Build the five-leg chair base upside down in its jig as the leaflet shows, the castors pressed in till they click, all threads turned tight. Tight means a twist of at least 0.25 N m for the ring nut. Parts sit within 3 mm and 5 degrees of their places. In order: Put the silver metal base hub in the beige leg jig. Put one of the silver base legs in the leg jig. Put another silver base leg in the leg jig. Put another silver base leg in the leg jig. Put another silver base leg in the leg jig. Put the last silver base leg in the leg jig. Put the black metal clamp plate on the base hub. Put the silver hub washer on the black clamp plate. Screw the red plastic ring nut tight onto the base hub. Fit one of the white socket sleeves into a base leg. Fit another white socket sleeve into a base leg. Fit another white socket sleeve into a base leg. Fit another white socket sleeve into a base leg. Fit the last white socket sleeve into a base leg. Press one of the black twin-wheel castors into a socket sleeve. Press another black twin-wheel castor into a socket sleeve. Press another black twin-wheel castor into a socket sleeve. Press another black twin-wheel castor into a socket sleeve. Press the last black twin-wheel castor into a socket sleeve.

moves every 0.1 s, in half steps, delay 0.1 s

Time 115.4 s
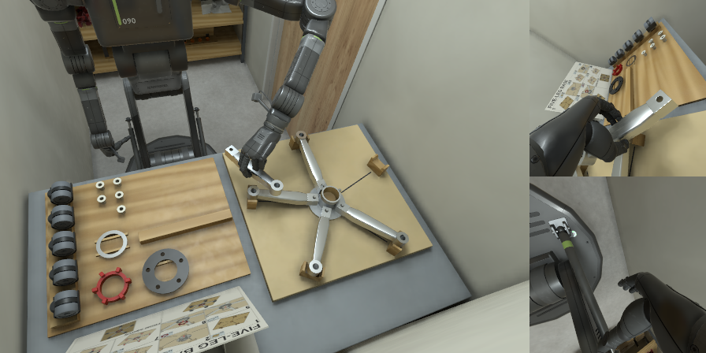C557 R370824487531554578435572476096t515488623i521606624m504606625r488607622l472604602e357713496 L522706388506597476565515575028t515476624i524433625m506433625r490458557l478459552e556639487

L614488513499446497500e512474547
L615486511501446498500e509482543
L613490512501446498500e506494535
L613490512501444498500e504498526
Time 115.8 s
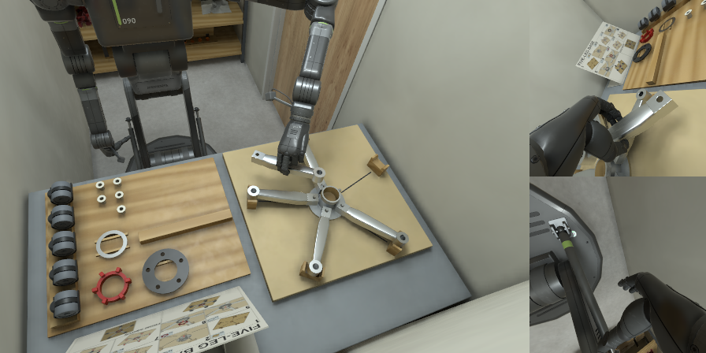C557 R370824487531554578435572476096t515488623i521606624m504606625r488607622l472604602e357713495 L547704392516597480530514594028t515476624i524433625m506433625r490458556l478458551e558636496

L615492511501444498500e503500519
L615494511501446498500e502500512
L615496511499446497500
L615496511499446497500
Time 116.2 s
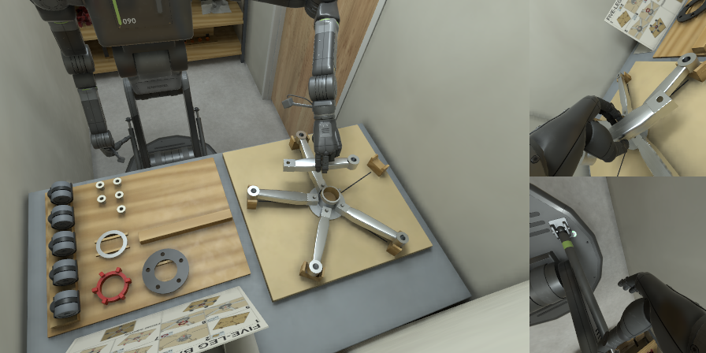C557 R370824487531554578435572476096t515488623i521606624m504606625r488607622l472604602e357713495 L569703395522597487496514599028t515476624i524433625m506433625r490458556l478458551e559636498

L617500512501444498500
L610502509501448498500
L602506507502452496500
L585512506502458496500e492506464
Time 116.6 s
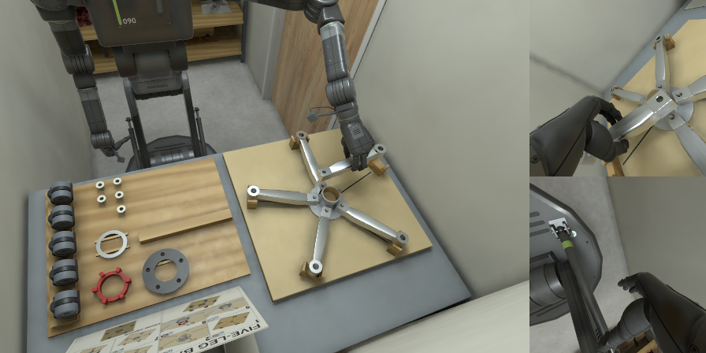C557 R370824487531554578435572476096t515488623i521606624m504606625r488607622l472604602e357713495 L594704398526596497458514590028t515476624i524433625m506433625r490458556l478458551e558637496

L561514505501470498500e493506466
L534514502500482500500e494508478
L511514500e497508488
L501510498501498498500
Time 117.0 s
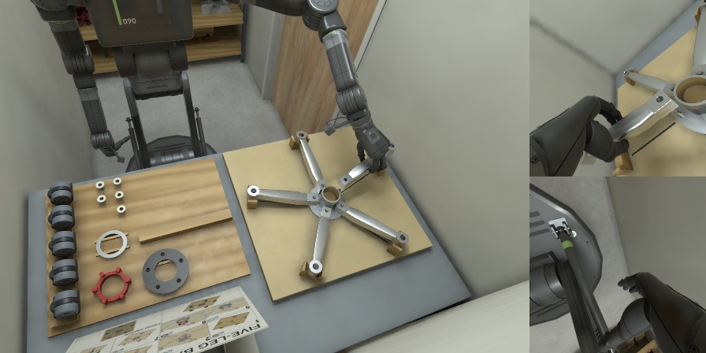C557 R370824487531554578435572476096t515488623i521606624m504606625r488607622l472604602e357713495 L606708399527596503442514580028t515476624i524433625m506433625r490458556l478458551e557639489

L497506497
L496504498
hold
hold
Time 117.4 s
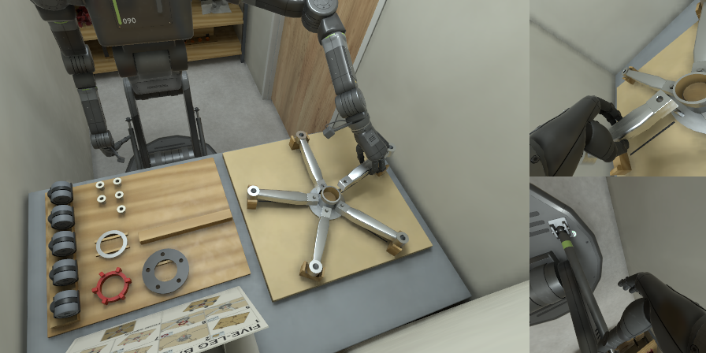C557 R370824487531554578435572476096t515488623i521606624m504606625r488607622l472604602e357712495 L606710399528596503442514580028t515476624i524433625m506433625r490458556l478458551e557640488

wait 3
L496496498
hold
L496494498
hold
hold
L498504499503500503500
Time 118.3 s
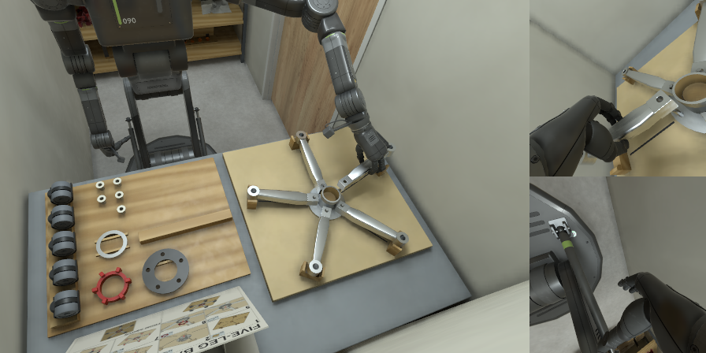C557 R370824487531554578435572476096t515488623i521606624m504606625r488607622l472604602e357712495 L606709399528596503442514580028t515476624i524433625m506433625r490458556l478458551e557640488

L498512499506500507500
L496516498
L496516498
L498512499500498500500
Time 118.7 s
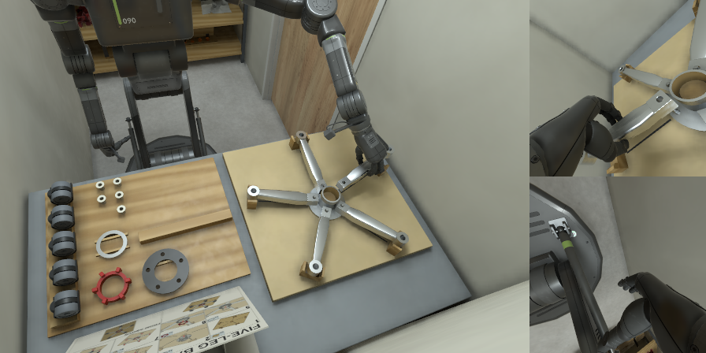C557 R370824487531554578435572476096t515488623i521606624m504606625r488607622l472604602e357712495 L606712399524597506441510580028t515476624i524433625m506433625r490458556l478458551e556641487

L498508499
L496506498500500500500
L496504498
L498502499
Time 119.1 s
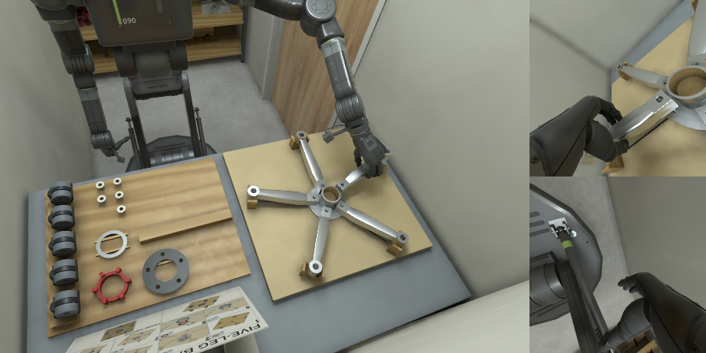C557 R370824487531554578435572476096t515488623i521606624m504606625r488607622l472604602e357712495 L606715399524597506441510580028t515476624i524433625m506433625r490458556l478458551e556642486

L498502499
L498506499
L498506499
hold
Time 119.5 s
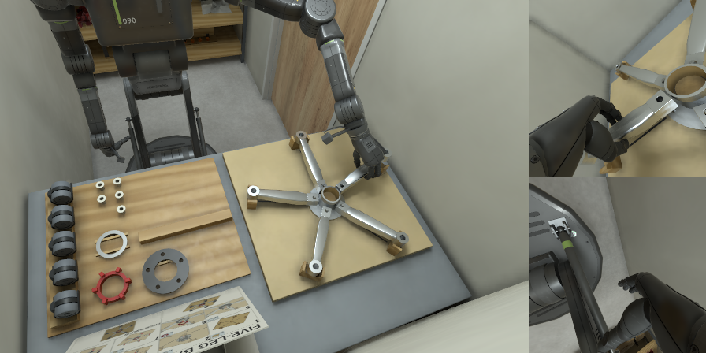C557 R370824487531554578435572476096t515488623i521606624m504606625r488607622l472604602e357712495 L606717399524597506441510580028t515476624i524433625m506433625r490458556l478458551e555643485

L498498499
hold
hold
L498502499499500502500
L500510500497500503500
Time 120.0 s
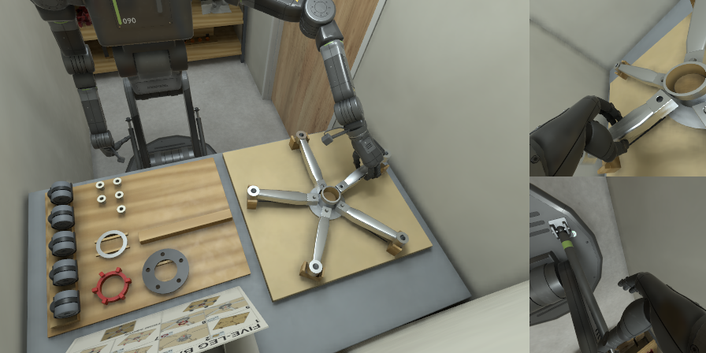C557 R370824487531554578435572476096t515488623i521606624m504606625r488607622l472604602e357712495 L606718400524597506441510580028t515476624i524433625m506433625r490458556l478458551e555643485

L500514500496500505500
L498514499
L498516499499500502500
L498516499499500502500
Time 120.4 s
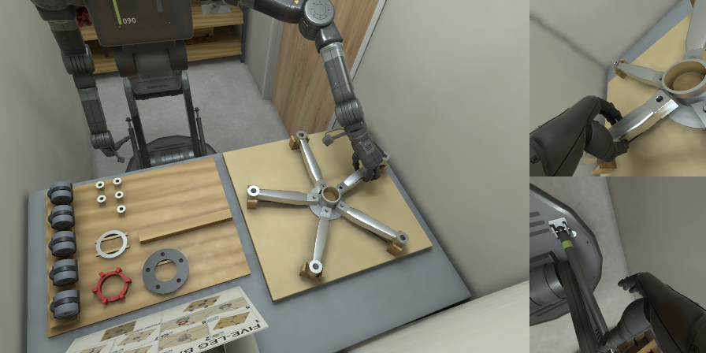C557 R370824487531554578435572476096t515488623i521606624m504606625r488607622l472604602e357712495 L606722400522598504441510580028t515476624i524433625m506433625r490458556l478458551e555646484

L498512499497500501500
L498508499
L498504499
hold
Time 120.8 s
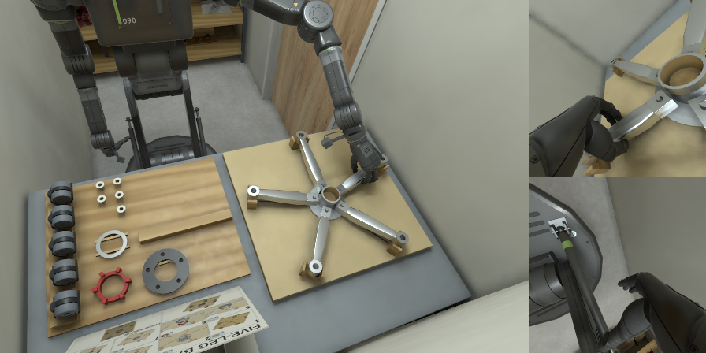C557 R370824487531554578435572476096t515488623i521606624m504606625r488607622l472604602e357712495 L606725400521598502440511580028t515476624i524433625m506433625r490458556l478458551e555647484

hold
L498498499t502481495i499508498m500507498
Lt500493499i500503500m500503500
Lt500501500i500499500m500499500
Lt500501500i500499500
Lt500501500i500498500m500498500
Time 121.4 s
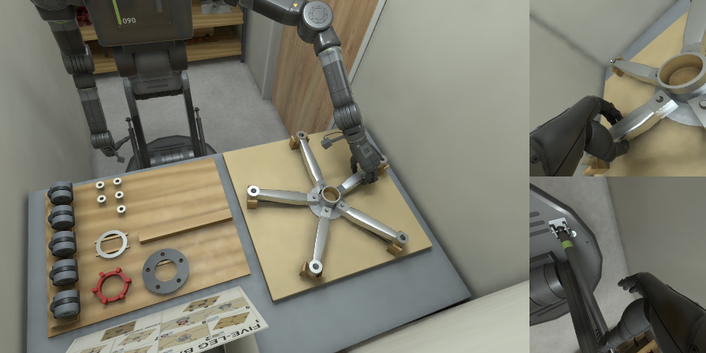C557 R370824487531554578435572476096t515488623i521606624m504606625r488607622l472604602e357712495 L606725400521598502440511580031t515478625i524432626m507432625r490458556l478458551e554647484

Lt500502500i500498500m500498500
Lt500505500i500494500m500494500r500501501l500501501
Li500494500m500493500r500503503
Lt500503500r500501506l501502505
Li500498500r500501505l501501504
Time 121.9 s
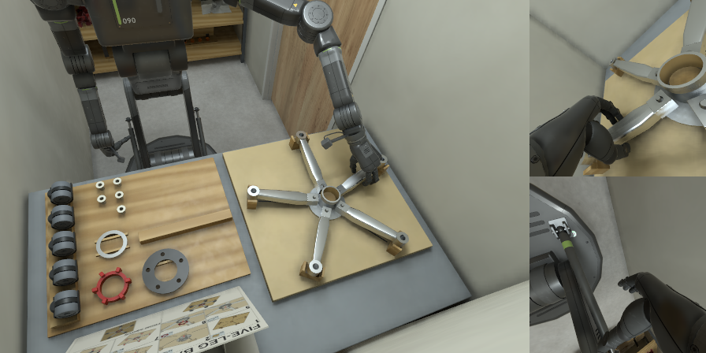C557 R370824487531554578435572476096t515488623i521606624m504606625r488607622l472604602e357712495 L606725400521598502440511580043t515483625i524425626m507425625r490460558l478459552e554647484

hold
Lr500500502l500500502
L498494499t500499500r500500502
L498480499r500500502l500500502
L496460498r500500502
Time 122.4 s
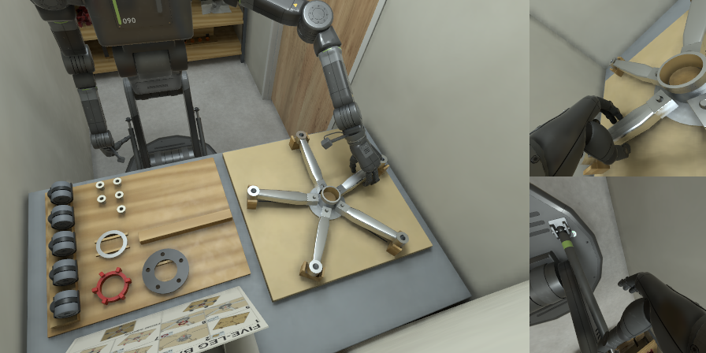C557 R370824487531554578435572476096t515488623i521606624m504606625r488607622l472604602e357712495 L606725400521598502440511580044t515483625i524424626m507424625r490460563l478461557e555647484

L490438498501504503500r500500502l500500502e510466517
L480424496500512504500e511462529
L455438493502530505500e511468535
L428462490503546508500l501500501
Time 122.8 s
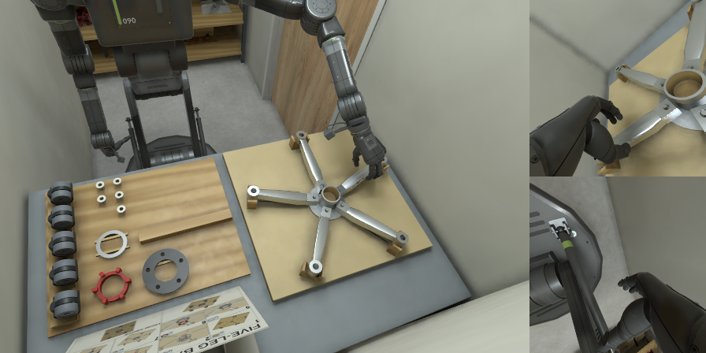C557 R370824487531554578435572476096t515488623i521606624m504606625r488607622l472604602e357713495 L603711399519598501445510583044t515482625i524424626m507424625r490460566l478461559e557640490

L415478489502554510500
L413486488504556511500
L414492487504556511500
L412496486506556511500
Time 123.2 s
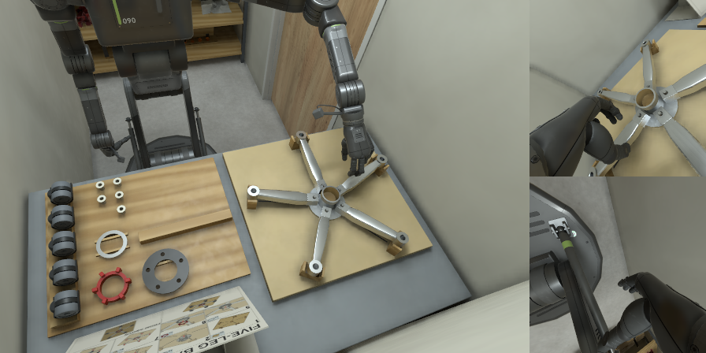C557 R370824487531554578435572476096t515488623i521606624m504606625r488607622l472604602e357713495 L585707397513599498481505598044t515482625i524424626m507424625r490460566l479461560e558639494

L412496486507556509500
L412498486508556508500
L412500486508554506500e494506469
L416504487508552506500e492504464
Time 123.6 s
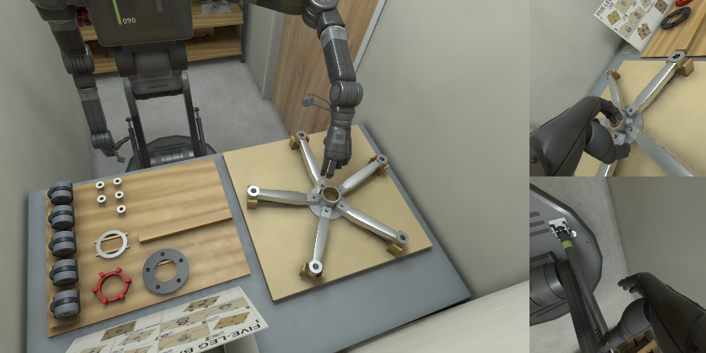C557 R370824487531554578435572476096t515488623i521606624m504606625r488607622l472604602e357713495 L569706395506600498517501599044t515482625i524424626m507424625r490460566l479461560e557640492

L423504486508548506500
L435506489509542504500
L451506492506532502500
L466504494504522502500
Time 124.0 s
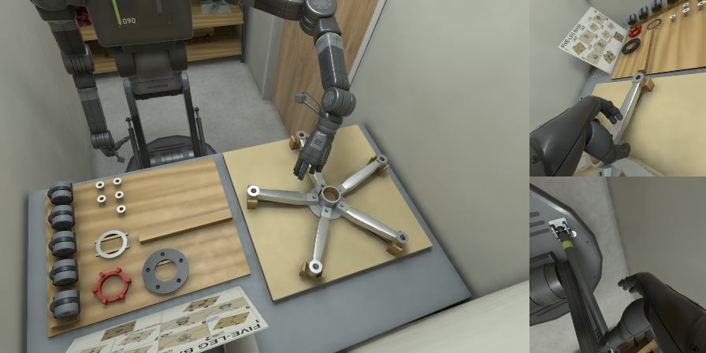C557 R370824487531554578435572476096t515488623i521606624m504606625r488607622l472604602e357713495 L553708392503600503550496587044t515482625i524424626m507424625r490460566l479461560e555642484

L482502496
L494500499502504501500
hold
hold
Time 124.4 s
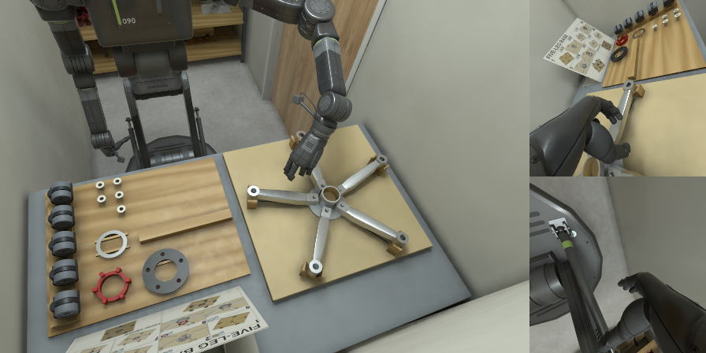C557 R370824487531554578435572476096t515488623i521606624m504606625r488607622l472604602e357713495 L548708392502600504559495581044t515482625i524424626m507424625r490460566l479461560e554643482

hold
hold
B501499496
B504497486
B508494472
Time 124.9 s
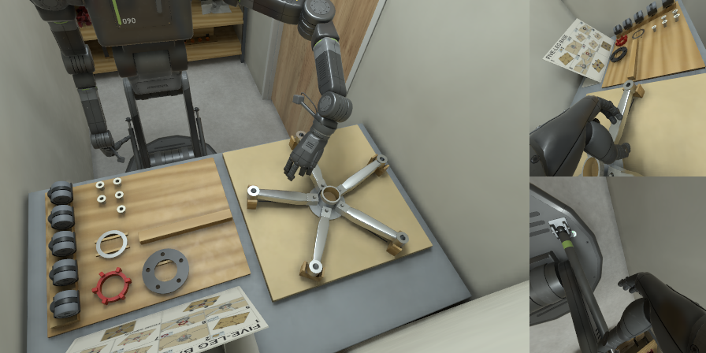C557 R370824487531554578435572476096t515488623i521606624m504606625r488607622l472604602e357713496 L547708391502600504560495580044t515482625i524424626m507424625r490460566l479461560e554643479

L496500494501500498500 B512490457
L497500492 B515487444
B517484435
B519483430
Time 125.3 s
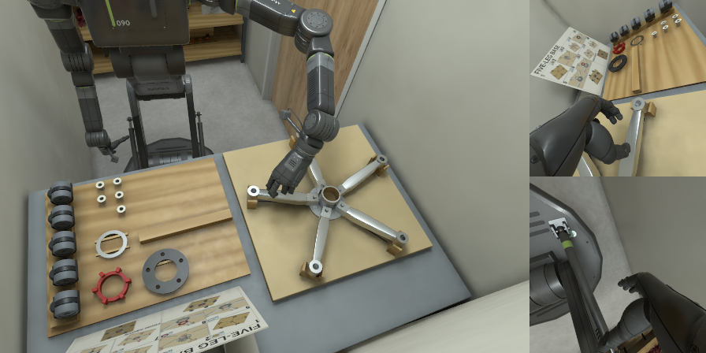C557 R367824488540554574433572484096t515488623i521606624m504606625r488607622l472604602e356713497 L533708372503600504568495573044t515482625i524424626m507424625r490460566l479461560e549643460

B520482426
B518483429
B517484433
B516486441
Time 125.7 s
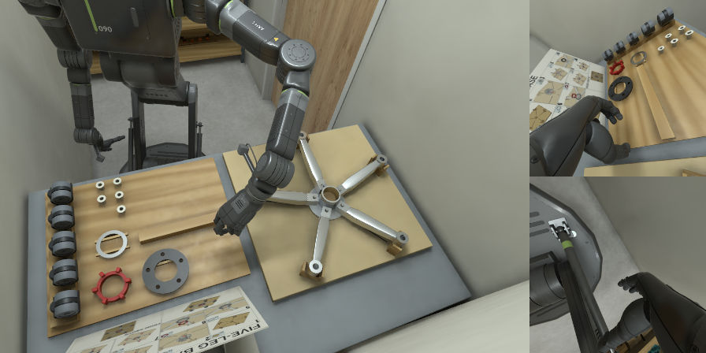C557 R362824491556554563431572500096t515488623i521606624m504606625r488607622l472604602e353713503 L495709338504600503584495555044t515482625i524424626m507424625r490460566l479461560e530643417

B513489451
B509492465
B506495479
hold
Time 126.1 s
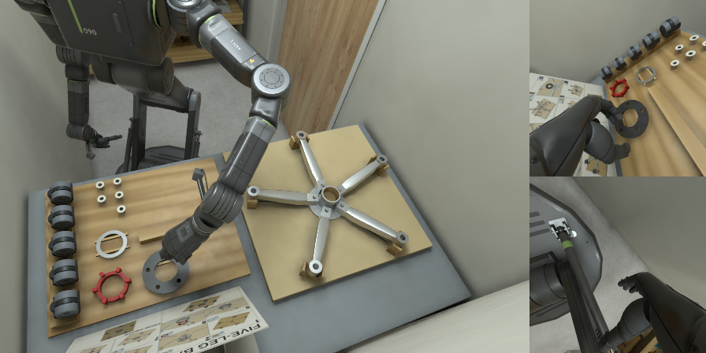C557 R359824492564554555432572509096t515488623i521606624m504606625r488607622l472604602e352713506 L472709324505600503590494544044t515482625i524424626m507424625r490460566l479461560e520643401

hold
hold
hold
hold
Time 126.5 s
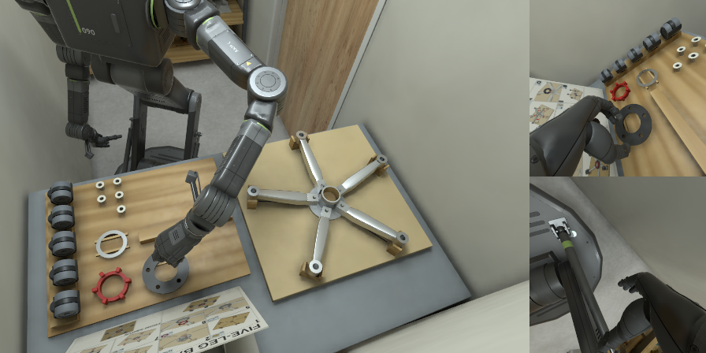C557 R359824493564554554432572509096t515488623i521606624m504606625r488607622l472604602e352713506 L470708324505600503590495543044t515482625i524424626m507424625r490460566l479461560e518643400

hold
L495516496
L492532494
L490542493
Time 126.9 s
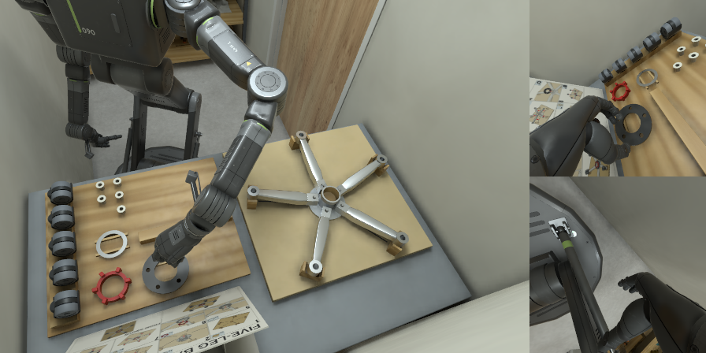C557 R359824493564554554432572509096t515488623i521606624m504606625r488607622l472604602e352713506 L470710323505600503590495543044t515482625i524424626m507424625r490460566l479461560e518643399

L491540492
L493530495498502499500
L496518498
L498508499
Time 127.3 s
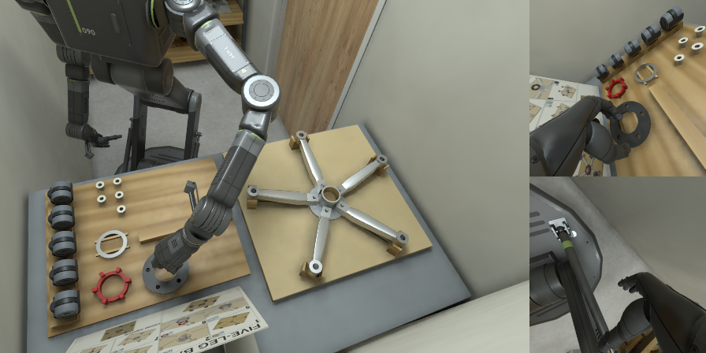C557 R359824493564554554432572509096t515488623i521606624m504606625r488607622l472604602e352713506 L468718322505600502591495542044t515482625i524424626m507424625r490460566l479461560e515648397

L498506499
hold
hold
hold
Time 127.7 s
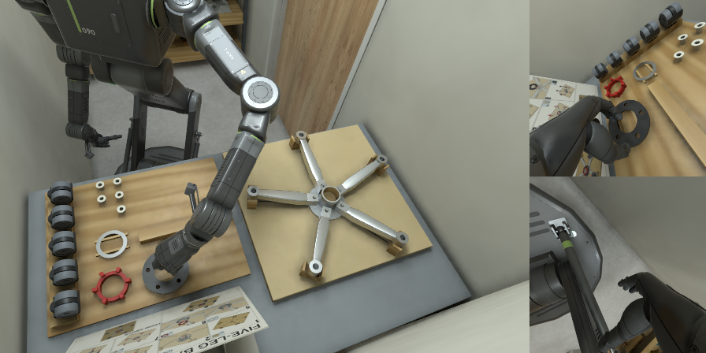C557 R359824493564554554432572509096t515488623i521606624m504606625r488607622l472604602e352713506 L469720322505600502591495542044t515482625i524424626m507424625r490460566l479461560e515648397

L500510504
L503524508
L506538507
L505546504500498500500
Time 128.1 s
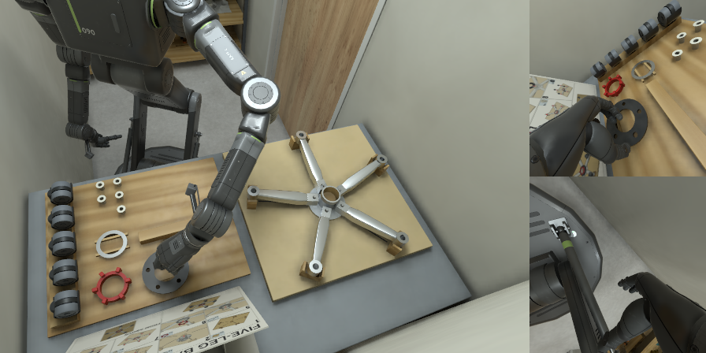C557 R359824493564554554432572509096t515488623i521606624m504606625r488607622l472604602e352713506 L469722323505600502591495542044t515482625i524424626m507424625r490460566l479461560e515650398

L500550504
L497544501e486518492
L498534499
L498524499
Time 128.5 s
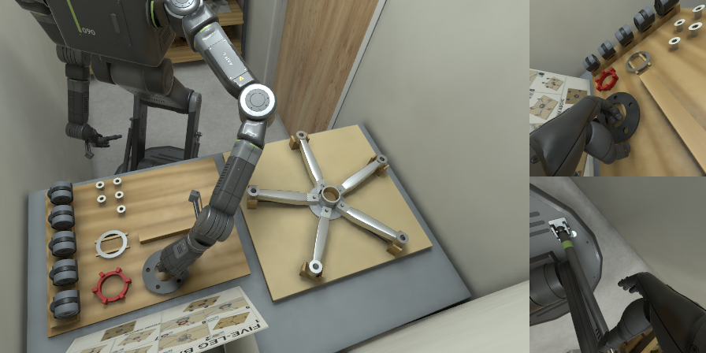C557 R359824493564554554432572509096t515488623i521606624m504606625r488607622l472604602e352713506 L470732324505600502590495543044t515482625i524424626m507424625r490460566l479461560e513654398

hold
hold
Li500498500
Li500497500
L500508500t500497499i500502500m500502500
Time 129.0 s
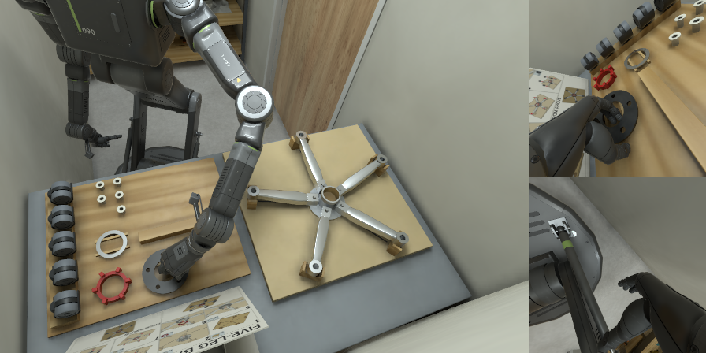C557 R359824493564554554432572509096t515488623i521606624m504606625r488607622l472604602e352713506 L469735323504600501590496543043t515482625i524425625m506424625r490460566l479461560e512655397

Lt500494500i500504501m500504501
Lm500504500
Lt500496500i500505500m500505500
Lt500501500i500506500m500505500
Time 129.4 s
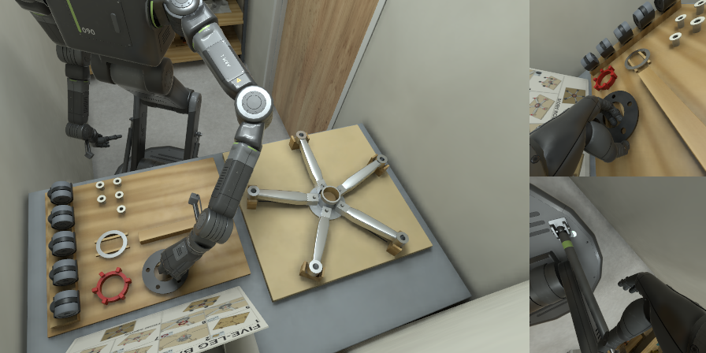C557 R359824493564554554432572509096t515488623i521606624m504606625r488607622l472604602e352713506 L469734323504600501590496543035t515478625i524428626m506428625r490460566l479461560e512656397

Li500507500m500505500
Lm500505500
L505510504i500508499m500505500
Li500509499m500505500
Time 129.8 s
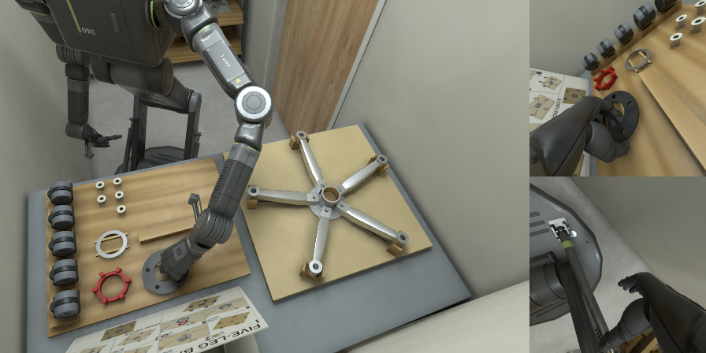C557 R359824493564554554432572509096t515488623i521606624m504606625r488607622l472604602e352713506 L469734323503600501590496543031t515479625i524432626m507435626r490460566l479461560e512656397

Lm500499500
Lt501485497i498507498m499505498r500500499l500500499
Lt502471492i497512496m499512495r500500497l500500497
L506508502t504462486i497518493m499517492
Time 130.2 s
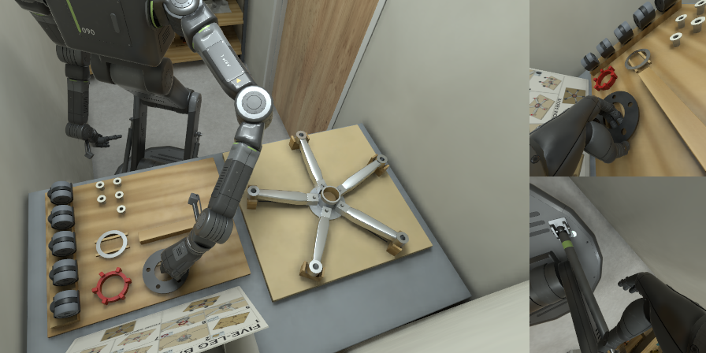C557 R359824493564554554432572509096t515488623i521606624m504606625r488607622l472604602e352713506 L469734323504600501590496543027t515477624i524435626m506436625r490460565l479461558e512656397

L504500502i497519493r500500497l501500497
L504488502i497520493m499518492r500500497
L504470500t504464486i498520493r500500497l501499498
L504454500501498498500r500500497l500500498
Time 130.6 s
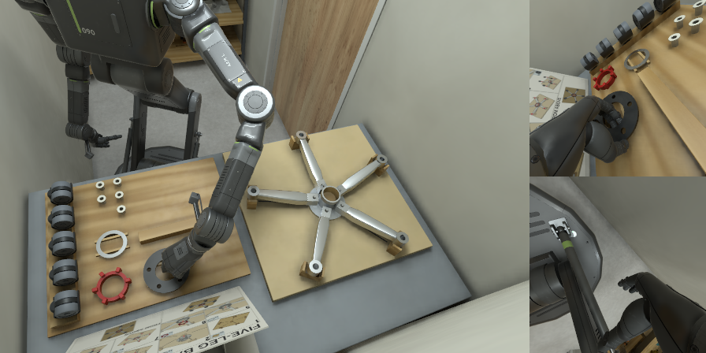C557 R359824493564554554432572509096t515488623i521606624m504606625r488607622l472604602e352713506 L470733324504600502590495543025t515476624i523435626m506436625r490460561l479460555e513655398

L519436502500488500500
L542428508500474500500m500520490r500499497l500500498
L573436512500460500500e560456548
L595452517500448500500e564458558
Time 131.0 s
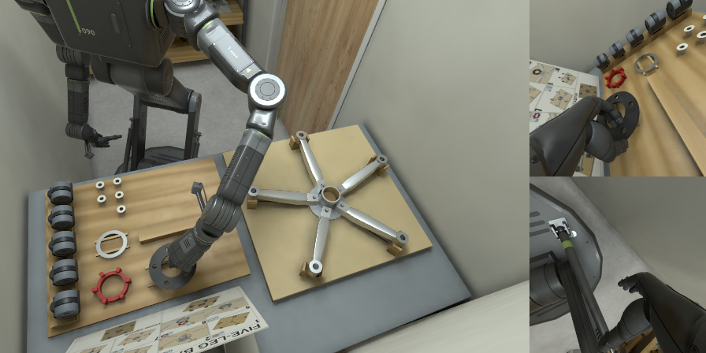C557 R359824493564554554432572510096t515488623i521606624m504606625r488607622l472604602e352713506 L477721325505600503584494554025t514475624i525435626m507435626r490460558l479460553e519649401

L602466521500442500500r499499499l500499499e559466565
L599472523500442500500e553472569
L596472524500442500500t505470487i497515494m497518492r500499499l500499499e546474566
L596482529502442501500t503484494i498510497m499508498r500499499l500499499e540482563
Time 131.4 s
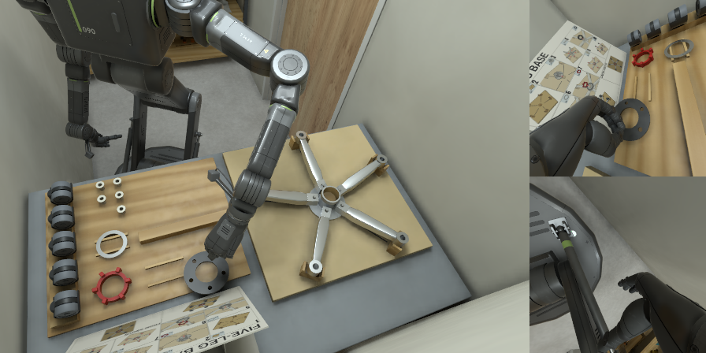C557 R359824493564554554432572509096t515488623i521606624m504606625r488607622l472604602e352712506 L501714330503600505550494586000t516454618i523447622m506450620r490459557l478459552e534640418

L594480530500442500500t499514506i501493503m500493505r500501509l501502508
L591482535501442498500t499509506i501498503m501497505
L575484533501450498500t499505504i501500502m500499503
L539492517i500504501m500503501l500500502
